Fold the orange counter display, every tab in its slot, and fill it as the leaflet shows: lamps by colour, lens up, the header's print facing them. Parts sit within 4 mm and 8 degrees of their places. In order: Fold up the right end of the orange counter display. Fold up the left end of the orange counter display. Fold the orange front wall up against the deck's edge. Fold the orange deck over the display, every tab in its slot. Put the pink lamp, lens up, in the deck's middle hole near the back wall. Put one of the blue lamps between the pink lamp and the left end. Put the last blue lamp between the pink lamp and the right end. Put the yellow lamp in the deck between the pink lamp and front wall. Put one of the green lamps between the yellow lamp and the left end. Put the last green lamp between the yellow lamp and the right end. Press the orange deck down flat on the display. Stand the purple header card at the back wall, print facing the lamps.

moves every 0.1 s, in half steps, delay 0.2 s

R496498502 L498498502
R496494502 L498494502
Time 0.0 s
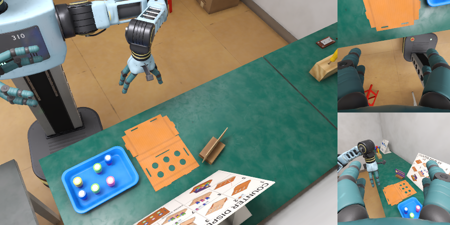C558 R430630352599507514513506401112t519434631i519566631m481566631r481434631e325680328 L492687398500600500407500462112t519566631i519434631m481434631r481566631e501659468

R496484502e500484500 L498484502e500484498
R498468502e500468500 L496468500e500466498
R498450502e502452500 L496450500e502452498
R496436502e504440498 L496436502e502444496
R496434502e504438498 L498432502e502440496
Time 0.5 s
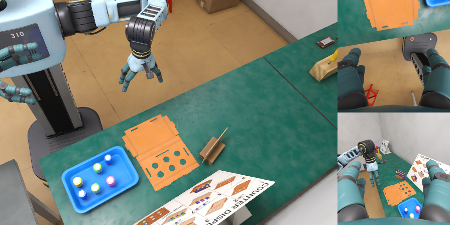C558 R430626352599507514513507401112t519434631i519566631m481566631r481434631e325678328 L492683398500600500407500462112t519566631i519434631m481434631r481566631e501657468

R496436502e502440498 L498434502e502440498
R498442500e500444500 L498442500e502442498
R498444500e500446500 L498444500e500442498
R498442500e500444500 L498442500e500444498
R496444502e500446500 L496442502e500442500
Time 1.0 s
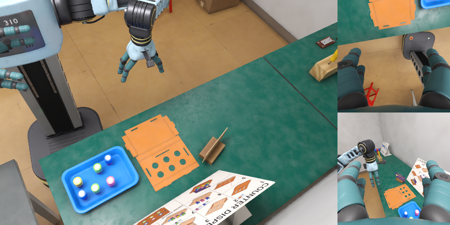C558 R430613352599507514513506401112t519434631i519566631m481566631r481434631e326666328 L492670398500600500407500462112t519566631i519434631m481434631r481566631e501645468

R496444502e500446500 L496444502e500446500
R496454502e496452504 L496454502e498448502
R496466502e494464506 L498466502e498456504
Re494480504
hold
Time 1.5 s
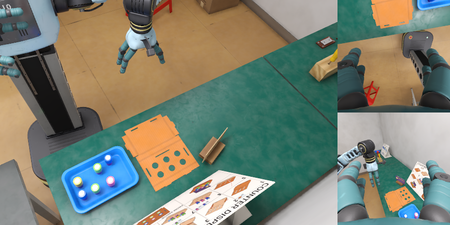C558 R430602352599507514513507401112t519434631i519566631m481566631r481434631e326654328 L492659398500600500407500462112t519566631i519434631m481434631r481566631e501634468

hold
hold
B501502500
B503509500
B507519500
L504502502 B511529500
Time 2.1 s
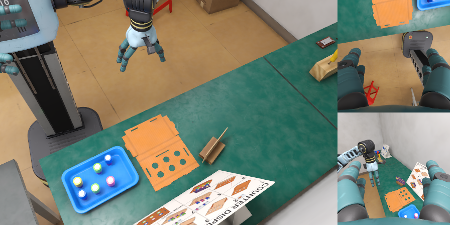C558 R430601352599507514513507401112t519434631i519566631m481566631r481434631e325652328 L492658398500600500407500462112t519566631i519434631m481434631r481566631e501631468

B515538500
B518546500
R506500502 B520552500
B522555500
B523557500
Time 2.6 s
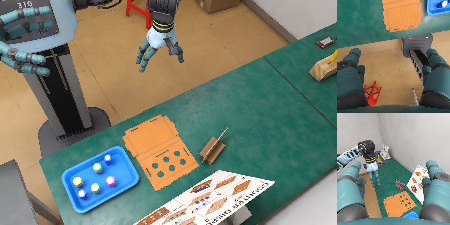C558 R448601353599507514513507401112t519434631i519566631m481566631r481434631e344652329 L510658398500600500407500462112t519566631i519434631m481434631r481566631e519631469

B522557499
B521555499
B519550500
B517544500
B514536500
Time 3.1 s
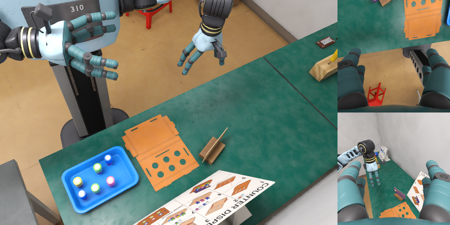C558 R482601353599507514513507401112t519434631i519566631m481566631r481434631e376652329 L543658398499600500407500462112t519566631i519434631m481434631r481566631e552631469

B511527500
B507517500
B503508500
hold
hold
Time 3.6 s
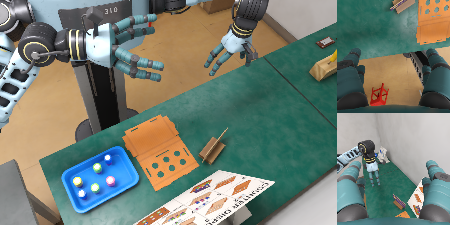C558 R501601353599507514513507401112t519434631i519566631m481566631r481434631e395652329 L563658399499600500407500462112t519566631i519434631m481434631r481566631e571631469

hold
hold
hold
hold
hold
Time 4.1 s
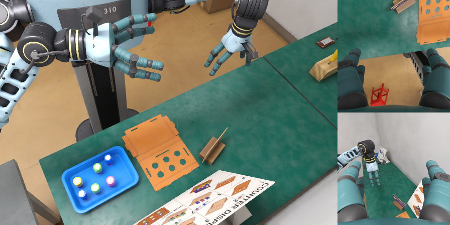C558 R500601353599507514513507401112t519434631i519566631m481566631r481434631e396652329 L562658399500600500407500462112t519566631i519434631m481434631r481566631e572631469

hold
hold
hold
hold
hold
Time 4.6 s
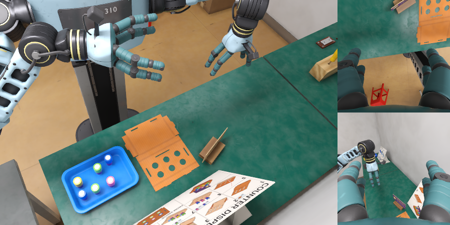C558 R501601353599507514513507401112t519434631i519566631m481566631r481434631e396652329 L563658399500600500407500462112t519566631i519434631m481434631r481566631e572631469

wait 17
L498500502
L502508502500496500500
L508520504500492500500
L514538506502486500500e492522510
L520560508504480500500e488536514
L522580510504476500500e482552516
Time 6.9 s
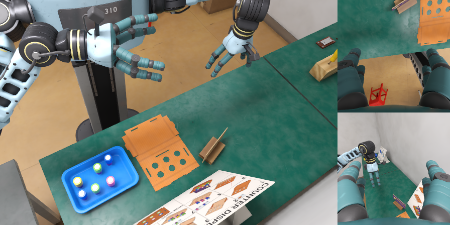C558 R501601353599507514513507401112t519434631i519566631m481566631r481434631e396652329 L564660399499600500408500460112t519566631i519434631m481434631r481566631e571631470

L518600512504474500500e476560516
L508616510504474500500e470574516
L492630506504474500500e466582510
L472638498504480502500e462590502
L448640489502486502500e456594493
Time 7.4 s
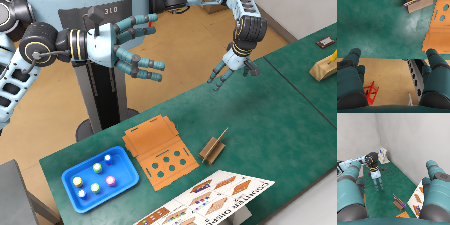C558 R501601353599507514513507401112t519434631i519566631m481566631r481434631e396652329 L568680401498600504417501444112t519566631i519434631m481434631r481566631e567642473

L426636477500492504500e452596485
L406626465496498504500e450594475
L395610455492506504500e450588469
L387590449490510502500e452580465
L387570449488512502500e456570463
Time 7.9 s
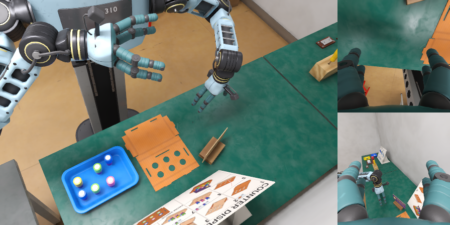C558 R501601353599507514513507401112t519434631i519566631m481566631r481434631e396652329 L556708397495600506422500438112t519566631i519434631m481434631r481566631e559660471

L395552451486514502500e460556465
L411536459486514502500e468544472
L430522469488510502500e476530478
L454512479492506500500e484518486
Le492508492
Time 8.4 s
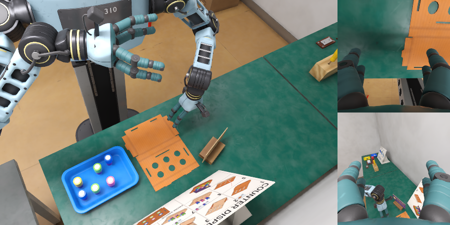C558 R501601353599507514513507401112t519434631i519566631m481566631r481434631e396652329 L535722387494600499416495445112t519566631i519434631m481434631r481566631e551674463

hold
hold
hold
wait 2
L498498502
L496498504
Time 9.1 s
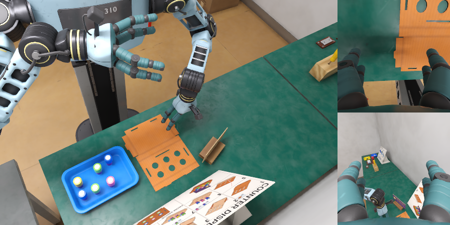C558 R501601353599507514513507401112t519434631i519566631m481566631r481434631e396652329 L531723385494600496416493447112t519566631i519434631m481434631r481566631e549676461

hold
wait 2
R500504500t500501500i500499500m500499500r500501500 Lt500499500i500501500m500501500r500499500
R510526492502506506500t500512500i500488500m500488500r500512500 L494504504t500488500i500512500m500512500r500488500
R522552484506514512500 L486510506e508494502
R534580474508522520500t500511500i500489500m500489500r500511500 L482516510t500489500i500511500m500511500r500489500e512490504
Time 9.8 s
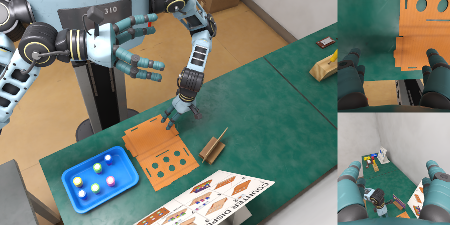C558 R501601353599507514513506401112t519434631i519566631m481566631r481434631e396652329 L530723385494600496416493447112t519566631i519434631m481434631r481566631e549676462

R540600471510526524500t500511499i500490499m500490499r500510499 L480518510t500489500i500511500m500511500r500489500e514490504
R540612471510528528500t500510500i500490500m500490500r500510500 L480518512t500489497i500511499m500511499r500489499
R536620472512530530500t500506501i500490501m500490501r500510501 L480518512500500502500t500489493i500511495m500511495r500489495
R526624476512532532500t500503500i500497500m500497500r500503500 L480516512t500485485i500511488m500511488r500489488
R516626484512532532500t500507500i500491500m500491500r500509500 L480516510t500485483i500517482m500517482r500484482
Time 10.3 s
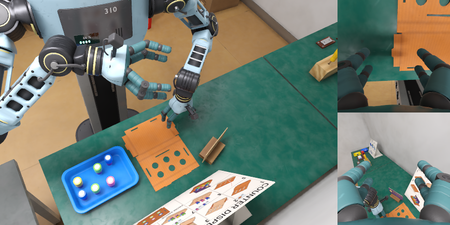C558 R508618348598520501498513401079t519453631i519549631m481549631r481451631e398656331 L527726387495600496416494447079t519547631i519451631m481451631r481549631e550675462

R508626490512534532500t500516498i500477497m500477497r500523497 L484512508t500488487i500514485m500514485r500486485
R502626494514534532500t500503500i500495500m500495500r500505500e516530518 Lt500492491i500511488m500511488r500489488
R496624496514534532500t500494500i500507500m500507500r500493500e516528518 Lt500497497i500507493m500507493r500493493
R492624496512532532500i500513500m500513500r500487500e516528520 Lt500498498i500502497m500502497r500498497
R490622500512532532500e518530522 Lt500501500i500499500m500499500r500500499
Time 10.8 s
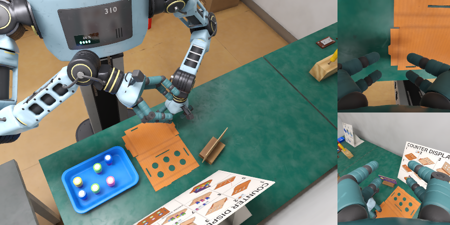C558 R512645344589542482472518406049t519466631i519531631m481531631r481469631e401663335 L524729388494600496416493447038t519526611i519472613m481472613r481528613e549675464

R486622502512532532500e520530524 Lt500497498i500504498m500504498r500496498
R484620504512532532500t500499500e522528524 Lt500499500i500502499m500502499r500498499
R484618506514532532500e526528524 Lt500496499i500506498m500506498r500495498
R482614508514532532500e528528526 Lt500501500i500499500m500499500r500501500
R480612512512532532500e530526528 Lt500501500i500499500m500499500r500501500
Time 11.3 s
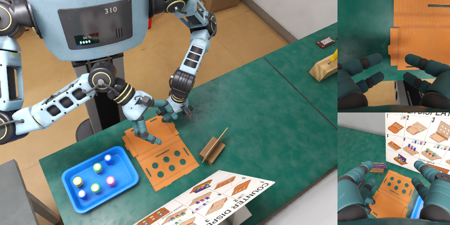C558 R510671343571562468447517417071t519456631i519544631m481544631r481456631e404669340 L524729388494600496416493447031t519524609i519476609m481476609r481524609e549675464

R478610514512532532500e530526530
R476608518512532532500e532526532
R476602520512532532500e533530540
R476598522512530530500e531538554
R480600520510526524500e519542560
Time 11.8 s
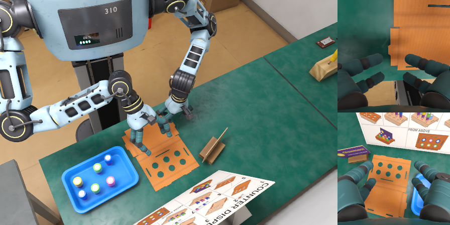C558 R506696344546579461427510433072t519456631i519544631m481544631r481456631e410675346 L524729388494600496416493447032t519524609i519476609m481476609r481524609e549675464

R482602516508518518500e505542564
R488592512504510510500e495534552
R492576506e491528544
R494548504e492518528
R496524502
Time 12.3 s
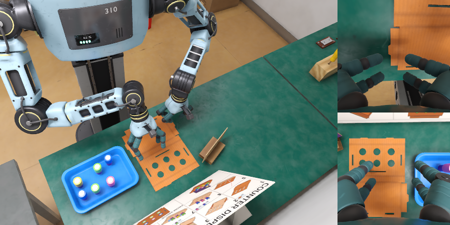C558 R502717348526588460416500446072t519456631i519544631m481544631r481456631e413683357 L524729388494600496416493447032t519524609i519476609m481476609r481524609e549675464

hold
hold
hold
hold
hold
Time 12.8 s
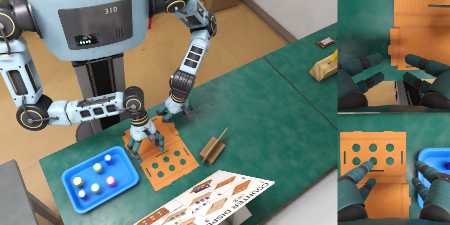C558 R501723348525588460415500447072t519456631i519544631m481544631r481456631e412685361 L524729388494600496416493447032t519524609i519476609m481476609r481524609e549675464

R496498500
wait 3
R498514500
R498528498
R498540498
R498542496
R496538498
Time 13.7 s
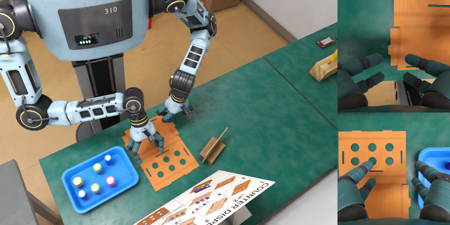C558 R501725348525588460415500447072t519456631i519544631m481544631r481456631e412685361 L524729388494600496416493447032t519524609i519476609m481476609r481524609e549675464

R494532498
R492526498e494508518
R492522498e494510522
R490514496
R486508494
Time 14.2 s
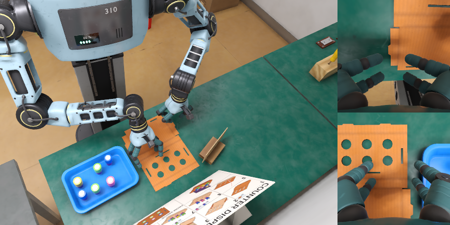C558 R501733347525588460415500447072t519456631i519544631m481544631r481456631e411686363 L524729388494600496416493447032t519524609i519476609m481476609r481524609e549675464

R482502492
R482500492
R480500490
R480500490
R478500488m500502500
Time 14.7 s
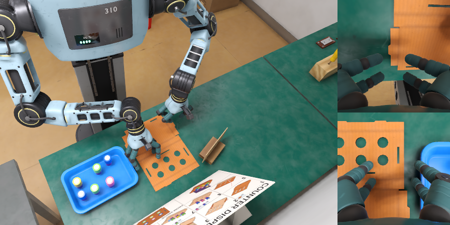C558 R499735346525588460415500447072t519456631i519544631m481543631r481456631e408687365 L524729388494600496416493447032t519524609i519476609m481476609r481524609e549675464

R480500490m500503500
R480500490
R482498490
R486498494
Rm500502500
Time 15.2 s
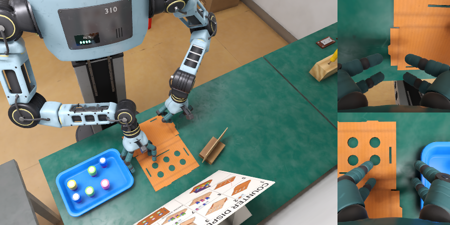C558 R495735343525588460415500447072t519456631i519544631m481543631r481456631e404687364 L524729388494600496416493447032t519524609i519476609m481476609r481524609e549675464

hold
hold
Rm500503500
Rt500502495i500496493m500498493r500504493
R504494504t500512485i500485482m500485482r500515482 L498502498
R512488508t500515483i500485483r500515483 L496506496
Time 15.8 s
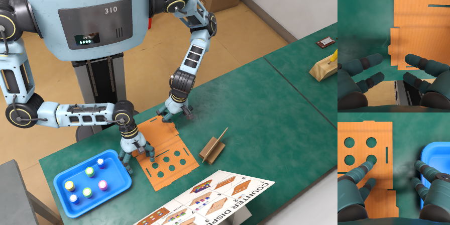C558 R493735342525588460415500447072t519456631i519544631m481544631r481456631e403687364 L524729388494600496416493447032t519524609i519476609m481476609r481524609e549675464

R516478512t500512486i500488486m500488486r500512486 L496510496
R516472512t500508491i500492491m500492491r500508491 L494512496
R514466510t500501500i500498499m500498499r500502499 L494512496
R510466512502500500500t500506497i500490495m500490495r500510495e516496494 L494510496
R494478522512500506500t500502498i500498498m500498498r500502498e508498494
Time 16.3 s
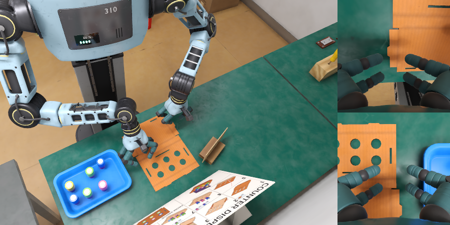C558 R496732344525588460415500447038t519473612i519527612m481527612r481473612e405687364 L524730388494600496416493447032t519524609i519476609m481476609r481524609e549676463

R476492536524500510500t500500498i500500498m500500498r500500498
R461504544534500514500t500500498i500500498m500500498r500500498 L498500500
R455510547538498516500t500500499i500502500m500501500r500498500
R453510547540498519500i500501500r500499500
R453512549540498519500m500501500
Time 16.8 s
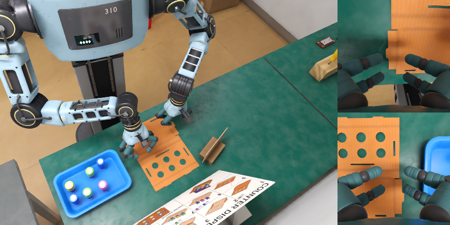C558 R494729349521593470415502447031t519475610i519523609m481523609r481477609e406687364 L523732387494600496416493447032t519524609i519476609m481476609r481524609e548677462

R455512549540498519500
R457512547538498516500e492502508
R468508534528500512500
hold
hold
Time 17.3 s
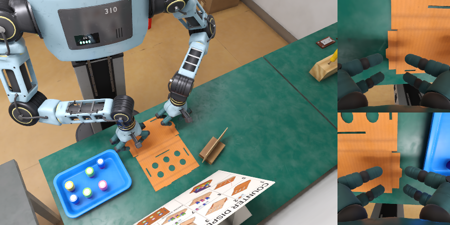C558 R485731359509600497416506447032t519476609i519524609m481524609r481476609e404688367 L523732387494600496416493447032t519524609i519476609m481476609r481524609e548677462

hold
hold
R498514502 L492520498502500494500
R498528502502498498500 L486540496506500490500e492516478
R498540502504498496500 L482554496508500486500e496518466
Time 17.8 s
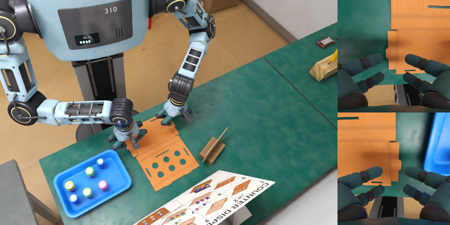C558 R482732362506600504415507447032t519476609i519524609m481524609r481476609e404688367 L523732387494600496416493447032t519524609i519476609m481476609r481524609e548677462

R500544500504498494500 L484556496508500484500e502514462
R500544502 L488548498e508506468
R500542502502500494500 L494536500e510500480
R498528502 L496526502
R498514502 L498520502
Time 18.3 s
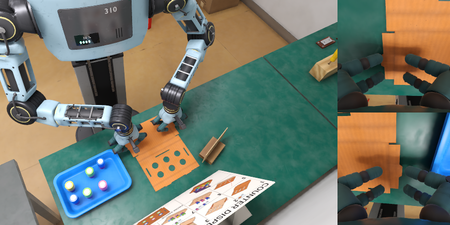C558 R483739362508600506416510447032t519476609i519524609m481524609r481476609e402689368 L521742386502600502415503447032t519524609i519476609m481476609r481524609e548680456

hold
hold
Lr500502502
Lt500502502r500502503
Lt500502503
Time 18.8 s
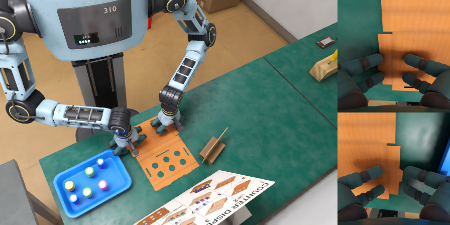C558 R482743362510599506416512447032t519476609i519524609m481524609r481476609e402689369 L520745386503600501415503447031t519523608i519476609m481476609r481523607e549679455

hold
Lt500503503i500500501r500503504
Lt500503503
R502500500 Lr500504504
Lt500504503
Lr500504504
Lt500504504i500500501r500504505
Lr500505505
Lt500505504
Li500500501
R500504500 L502514502
R502512500 L502518502r500506505
R506514502
R512512504 L500520502t500506504
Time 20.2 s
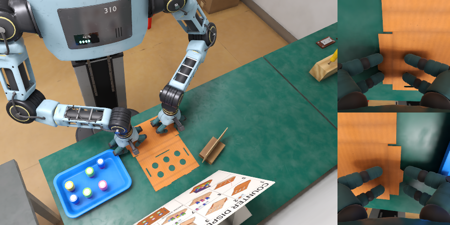C558 R483743362510599506416512447032t519476609i519524609m481524609r481476609e402689369 L520744386502600500415502447031t519523609i519476609m481476609r481523609e549679455

R516510508502500498500 Lr500506505
R518506510
R516504510 Lr500507505
Li500499500
Ri500500501m500500501 Lt500507504
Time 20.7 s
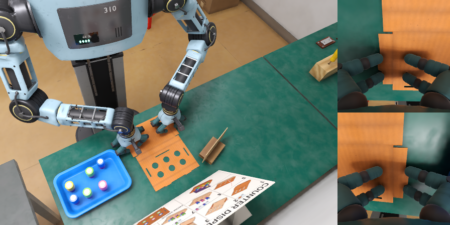C558 R485745363510599506416512447032t519476609i519524608m481524608r481476609e404689370 L520744386502600500415502447031t519523609i519476609m481476609r481523608e549679455

Ri500499501 Lr500508506
Lt499508504
Lr500509506
Rm500499500
R506500504i500498500m500498500 L502518502t500508505
R508492504 Lr500510507
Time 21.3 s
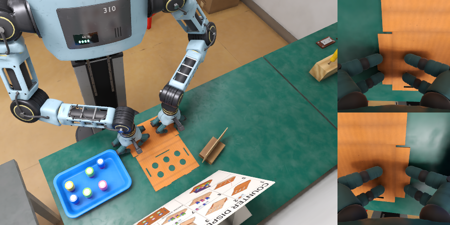C558 R485744364510599506416512447033t519476609i519525609m481525609r481476609e405689370 L520744386502600500415502447032t519523608i519476609m481476609r481522608e549679455

R510486506i500497500
R510480506m500497499 Lt500508505i500500501r500510507
R512478508i500495498m500496498 Lr500511507
R514480508i500494497m500495497
Ri500493496m500494497
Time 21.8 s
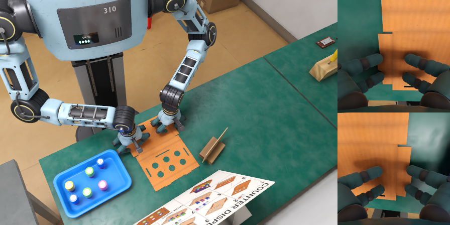C558 R486743364510599506416512447035t519476609i519527612m481527611r481476609e405689370 L520744386502600500415501447032t519524609i519476609m481476609r481523608e549679455

Ri500493495m500494496 Lr500511507
R498496498i500492495m500493496
R488500492i500492495 Lr500512507
R478510486
R474518482i500501501m500501501
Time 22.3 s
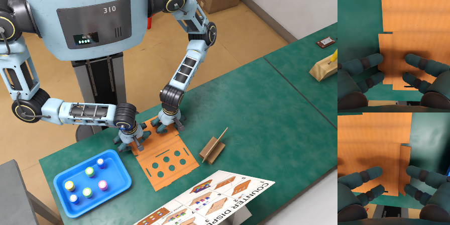C558 R487740365511599506416512447033t519476609i519525610m481525609r481476609e406689370 L520744386502600500415501447032t519524609i519476609m481476609r481523609e549679455

R480526486i500504502m500503501
R488528492 Li500499500
R500522500m500502501
R508512504e506498496 Lt500506505
R510510506i500501501
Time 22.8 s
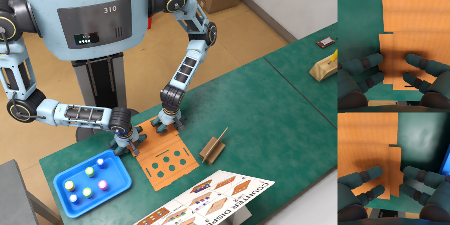C558 R483743362510599507416512447030t519476609i519523608m481523608r481476609e402689370 L520744386501600500415501447033t519525609i519476609m481476609r481524609e549679455

R512506506
R510498506i500500501 Lt500505504
R510492506m500501501
R512486506i500500501 Lr500512507
R512482506
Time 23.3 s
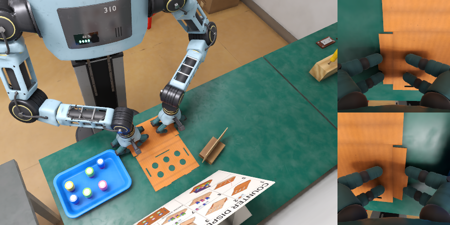C558 R485744363510599506416512447032t519476609i519524609m481524609r481476609e404689369 L520744386501600500415501447033t518525609i519475609m481476609r481524609e549679455

R514480508502498498500i500498500
R516480508502498496500m500498499
R518484510506500492500i500497499
R518488510508500488500i500496498 Lr500513507
R518494510510500484500m500497498 Lt500505504
